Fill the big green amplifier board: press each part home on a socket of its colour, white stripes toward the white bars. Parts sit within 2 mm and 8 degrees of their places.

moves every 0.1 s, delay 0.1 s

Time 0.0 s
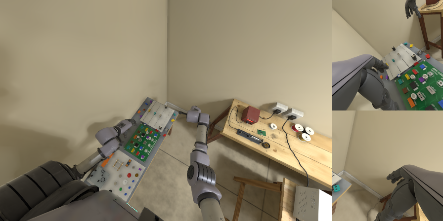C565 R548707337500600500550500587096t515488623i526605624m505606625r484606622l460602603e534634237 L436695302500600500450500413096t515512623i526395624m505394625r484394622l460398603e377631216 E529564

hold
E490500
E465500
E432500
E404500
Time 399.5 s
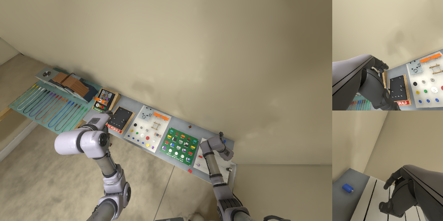C565 R607717268514599505582491443019t515523624i523570626m505543574r489540566l473537559e570653202 L429640292493600506495505400096t515512623i526395624m505394625r484394622l460398603e448652216 E494564

R505493511506506498500t500501500i500499500
R509495519509508497500t500501500i500499500
R512498526511509497500t500506499i499494499m500500498r500500499l500500499
R514501530511510496500t500499500i500500501m500501500r500500501l500500501
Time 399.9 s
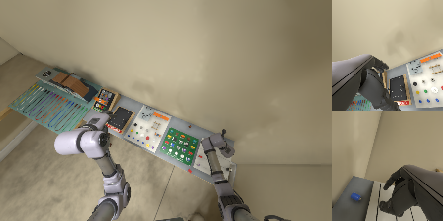C565 R611714276519597516574496433013t515527624i522565625m505543574r489540566l473537559e573653207 L429640292493600506495505400096t515512623i526395624m505394625r484394622l460398603e448652216 E494564

R513504530511511496500t501504499i500496499m500500499r500500499l500501500
R511507527511510497500t500498501i500503501m500500501r500500501l500500501
R508511518509508497500i500502500
R505515511507506498500
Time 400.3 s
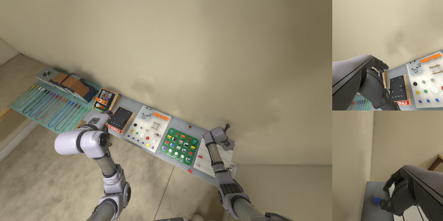C565 R616716287527593526564504423012t515528624i522565626m505544574r489540566l473538559e574653216 L429640292493600506495506400096t515512623i526395624m505394625r484394622l460398603e448652216 E494564

R502516505504503499500
R501514502502501499500
R500508500
hold
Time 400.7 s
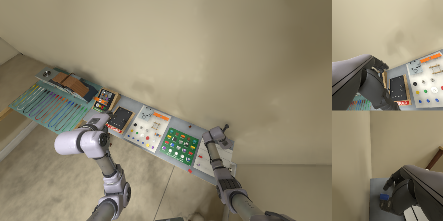C565 R617723290530591530560506421014t515526625i522567626m505544574r489540567l473537560e573652221 L429640292493600506495505400096t515512623i526395624m505394625r484394622l460398603e448652216 E494564

R500501499
hold
hold
R503500497
R505502494500500501500
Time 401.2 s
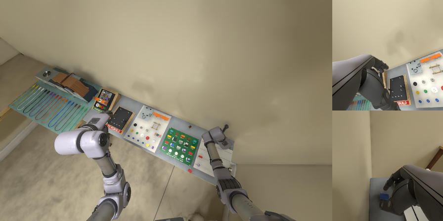C565 R617723289530591530560507421014t515526625i522567626m505544574r489540567l473537560e573652220 L428640292493600506495505400096t515512623i526395624m505394625r484394622l460398603e448652216 E494564

R504507494
R502512498500499500500
R500514500
R500511500
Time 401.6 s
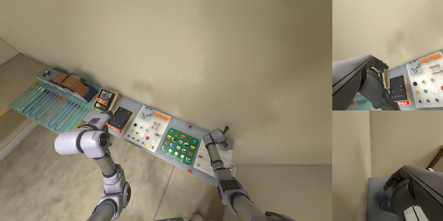C565 R618728288529591530561507421014t515526625i522567626m505544574r489540567l473537560e573652220 L428640292493600506495505400096t515512623i526395624m505394625r484394622l460398603e448652216 E494564

R500506500
hold
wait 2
Rt500504500i500497500
Rt500506500i500495500
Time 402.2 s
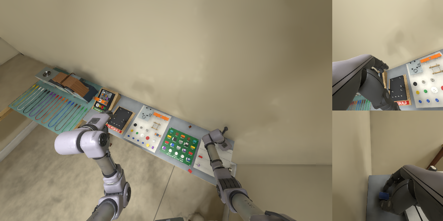C565 R618729288529591530561507421014t515526625i522567626m505544574r489540567l473537560e573652221 L429640292493600506495505400096t515512623i526395624m505394625r484394622l460398603e448652216 E494564

Rt500506500
Rt500505500i500495500
Rt500505500i500495500
Rt500505500i500495500
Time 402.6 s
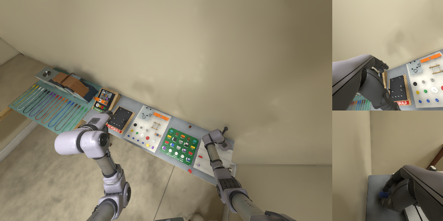C565 R618729288529591530561507421005t515533625i522562626m505544574r489540567l473537560e573652221 L429640292493600506495505400096t515512623i526395624m505394625r484394622l460398603e448652216 E494564

Rt501504499i500496499r500500499
Rt501508497i499492497m500500498r500500497l500500498
Rt501511495i499489495m500500497
Rt501511496m500500497r500500497l500500497
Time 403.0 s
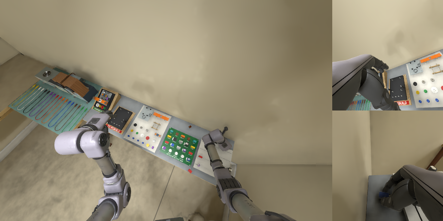C565 R618729288529591530561507421003t515534625i522559626m505544573r489540565l473537559e573652221 L429640292493600506495505400096t515512623i526395624m505394625r484394622l460398603e448652216 E494564

R500496500t502513496i499488496m500500497r500500497
R500489500m500500497r500500497l500500498
R499485498500497500500m500500497r500500497l500500498
R497485495500492500500
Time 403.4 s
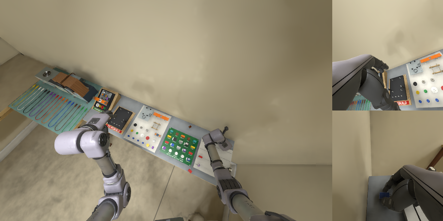C565 R618726288529591531562507422002t513535624i522559626m505544569r489540561l473537556e574653218 L429640292493600506495505400096t515512623i526395624m505394625r484394622l460398603e448652216 E494564

R493487490500487500500t504511497m500500497r500501497l500500498
R489491485500484500500
R485495481500482501500t504512497m500500497r500501498l500501498
R483497479500482501500
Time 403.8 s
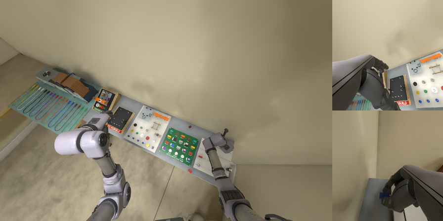C565 R615721284523591535574507434002t514535624i521559626m505544566r488541558l473537554e574653207 L429640292493600506495505400096t515512623i526395624m505394625r484394622l460398603e448652216 E494564

R482498478500481500500m500501498r500501498l500501498
R482499477500481500500
R481499476500482501500
R481500476500482501500r500501500l500501499
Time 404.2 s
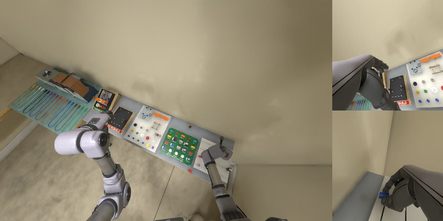C565 R606720273510591540591507460002t514535624i522559626m505545563r488542556l473539551e570650184 L428640292493600506495505400096t515512623i526395624m505394625r484394622l460398603e448652216 E494564

R480501476500481500500
R481501478500481500500
R483502480500482501500
R485503481500481501500
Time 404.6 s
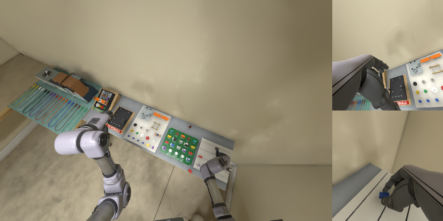C565 R598720264500592540598508484002t514535624i522559626m505545563r488543556l472540551e568646173 L428640292493600506495505400096t515512623i526395624m505394625r484394622l460398603e448652216 E494564

R488504484500483501500
R492506489500486501500
R495509494501490500500
R499512497501495500500
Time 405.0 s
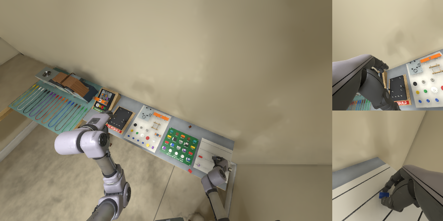C565 R592722257488592538599509509002t514535624i522559626m505545563r488543556l472540551e568641163 L428640292493600506495505400096t515512623i526395624m505394625r484394622l460398603e448652216 E494564

R500511499
hold
hold
hold
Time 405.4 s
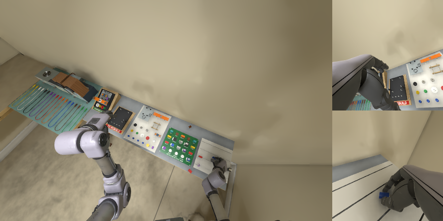C565 R591726256487591539599509514002t514535624i522559626m505545563r488543556l472540551e569641163 L428640292493600506495505400096t515512623i526395624m505394625r484394622l460398603e448652216 E494564

Rt503509498i499491497l500501500
Rt501503499i500497499l500501500
Rt500500499i500501500l500499500
Rt500499500l500499500
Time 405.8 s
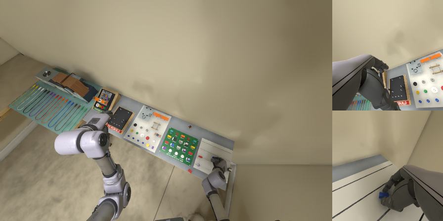C565 R591726256487591539599509514004t514534625i522560626m505545563r488543556l472540551e569641163 L429640292493600506495505400096t515512623i526395624m505394625r484394622l460398603e448652216 E494564

Ri500501500
Rt500499500
Rt500497500i500503500
Rt500494500i500506500m500499503r500499503l500499503
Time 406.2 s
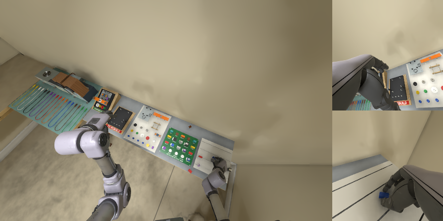C565 R591726256487591539599509514007t514532625i522562626m505545563r488543556l472539551e569641163 L429640292493600506495505400096t515512623i526395624m505394625r484394622l460398603e448652216 E494564

Rt501494500m500500506r500499505l500499504
Ri500503500m500500506r500499505l500499505
Rm500500506r500499505l500499505
Rm500499505r500499505l500499504
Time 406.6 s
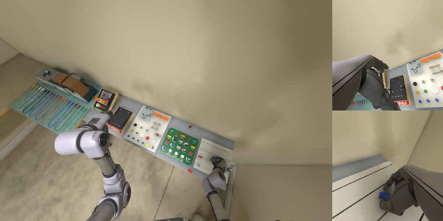C565 R591726256487591539599509514014t515526625i522567626m505544570r488541562l473538556e569641163 L429640292493600506495505400096t515512623i526395624m505394625r484394622l460398603e448652216 E494564

R500499500r500499504l500500503
R500494500499500500500m500500502
R500488500497500499500
R500488502493500497500
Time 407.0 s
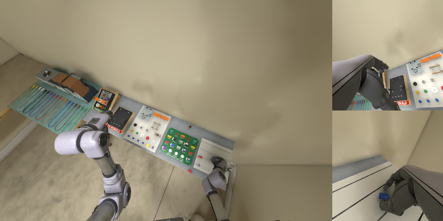C565 R592724256487592538599508514014t515526625i522567626m505544574r489540566l473538559e569641163 L429640292493600506495505400096t515512623i526395624m505394625r484394622l460398603e448652216 E494564

R499491503489499496500
R498493504487499495500
R498495504485500494500
R498497504483500493500
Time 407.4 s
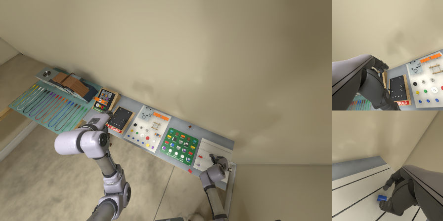C565 R591720257494598518599503513014t515526625i522567626m505544574r489540566l473538559e564644168 L428640292493600506495505400096t515512623i526395624m505394625r484394622l460398603e448652216 E494564

R499498505483500493500
R499499504483500493500
R498499504483500494500
R498499505483500494500
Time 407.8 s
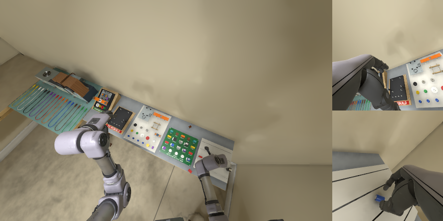C565 R591720257504600492599497514014t515526625i522567626m505544574r489540566l473538559e559649179 L429640292493600506495505400096t515512623i526395624m505394625r484394622l460398603e448652216 E494564

R499500505484500493500
R499501504484500493500
R498501504483499494500
R498500504483499494500
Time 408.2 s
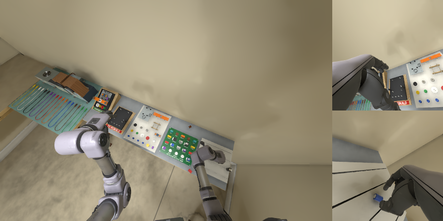C565 R591720258513595471598491515014t515526625i522567626m505544574r489540566l473538559e557652189 L428640292493600506495506400096t515512623i526395624m505394625r484394622l460398603e448652216 E494564

R498501504483500493500
R499502504484500494500
R499502504484500494500
R499502503483500494500
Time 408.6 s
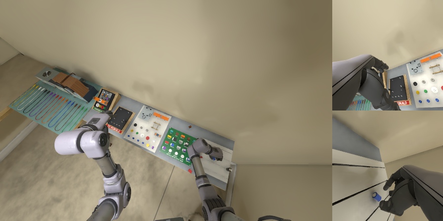C565 R590720259522583448597486519014t515526625i522567626m505544574r489540566l473538559e554654201 L429640292493600506495505400096t515512623i526395624m505394625r484394622l460398603e449652216 E494564

R499501503484500494500
R499501503487500495500
R499502502489499496500
R500502501494499498500
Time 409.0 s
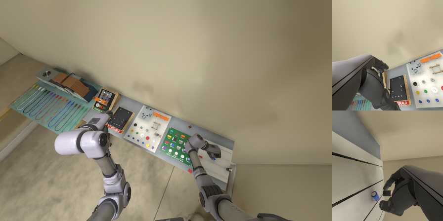C565 R590720260529565430596482523014t515526625i522567626m505544574r489540566l473538559e552654216 L429640292493600506495506400096t515512623i526395624m505394625r484394622l460398603e448652216 E494564

R500501500498500499500
hold
R500500500
hold
hold
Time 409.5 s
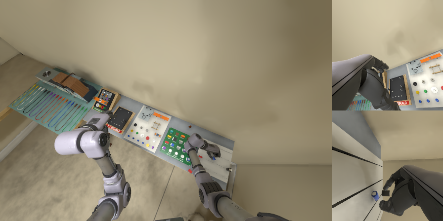C565 R590720259530564429595481524014t515526625i522567626m505544574r489540566l473538559e552653217 L429640292493600506495505400096t515512623i526395624m505394625r484394622l460398603e448652216 E494564

R500506501501499500500
R499512501
R499513501501499500500
R500512501
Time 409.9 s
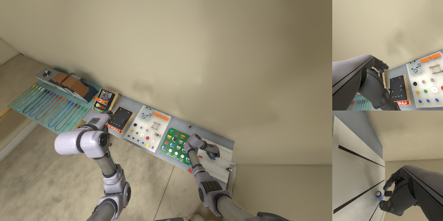C565 R590723260531564430595481524014t515526625i522567626m505544574r489540566l473538559e552653218 L428640292493600506495505400096t515512623i526395624m505394625r484394622l460398603e448652216 E494564

R500507500
R500502500
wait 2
Rt500504500i499495500
Rt500505500i499493500
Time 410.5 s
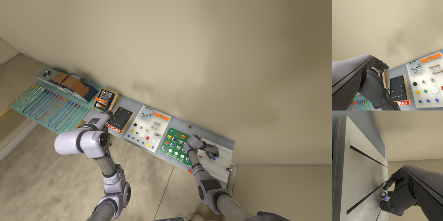C565 R590726260531565430595481525014t515526624i522567626m505544574r489540566l473538559e552653220 L429640292493600506495505400096t515512623i526395624m505394625r484394622l460398603e448652216 E494564

Rt500505500i499493500
Rt500505500i499493499
Rt500505500i499493499
Rt501501499i500497499
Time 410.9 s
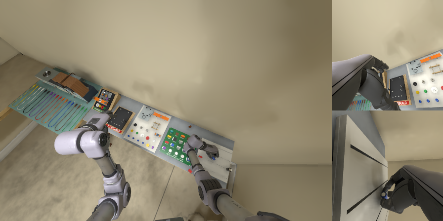C565 R590726260531565430595481525005t515531625i522559626m505544574r489540566l473538559e552653220 L429640292493600506495505400096t515512623i526395624m505394625r484394622l460398603e448652216 E494564

Rt501506498i499494498m500500499r500500499l500500499
Rt502510497i499490496m500500497r500500497l500500497
Rt502512496i499488495
Rm500500497r500500497l500500498
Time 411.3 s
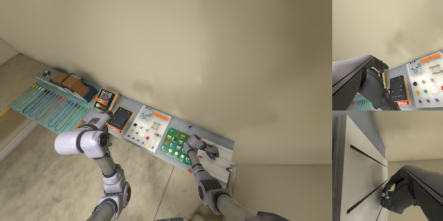C565 R590726260531565430595481525004t514532624i521557626m505544572r489541564l473538557e552653220 L429640292493600506495505400096t515512623i526395624m505394625r484394622l460398603e448652216 E494564

R500496500t502512497i499489496m500500497r500500497l500500498
R500490500t502512497m500500497l500500498
R500483500500499502500m500500497r500500497l500500498
R500477501502498504500
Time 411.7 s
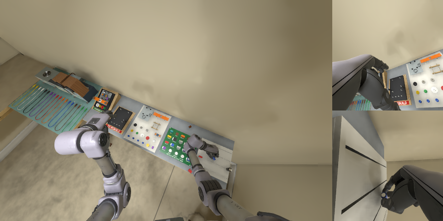C565 R590723260531565431595481525003t514533624i521557626m505544568r489541560l473538555e552653217 L429640292493600506495505400096t515512623i526395624m505394625r484394622l460398603e448652216 E494564

R500476502503497508500i499488496m500500497r500501497l500501498
R499480504504495511500
R499485506506493513500m500500497r500501498l500501498
R499489507506493514500
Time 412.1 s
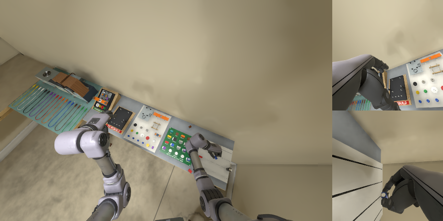C565 R590714262525573436595493530003t514533624i521557626m505544565r488541557l473539553e553654206 L429640292493600506495505400096t515512623i526395624m505394625r484394622l460398603e448652216 E494564

R500492509506493514500
R499493510507493514500t503512497m500501499r500501499l500501499
R498495510507493514500
R498496511507493515500
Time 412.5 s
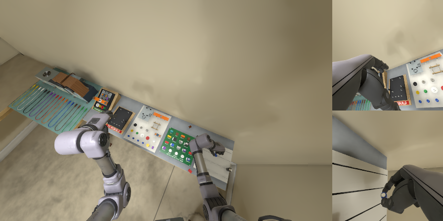C565 R589711265516582445592508539003t514533624i521557626m505544563r488542556l472539551e555654202 L429640292493600506495505400096t515512623i526395624m505394625r484394622l460398603e448652216 E494564

R499496512506493515500
R499497512506493515500
R499498512507493515500
R499498512507493514500
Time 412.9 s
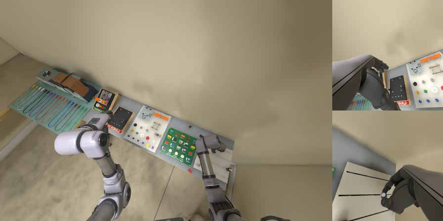C565 R587709272500590456581526552003t514533624i521557626m505545563r488543555l472540551e564653198 L429640292493600506495505400096t515512623i526395624m505394625r484394622l460398603e448652216 E494564

R499499512507493514500
R498499512507493515500
R499499512507493515500
R499500512507493515500
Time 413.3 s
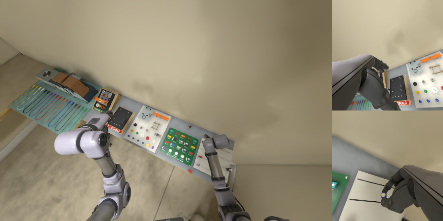C565 R586709277484592464568536564003t514533624i521557626m505545563r488543555l472540551e576652197 L428640292493600506495505400096t515512623i526395624m505394625r484394622l460398603e448652216 E494564

R499501511506493515500
R499501512507493515500
R500501512507493515500
R499502510507493515500
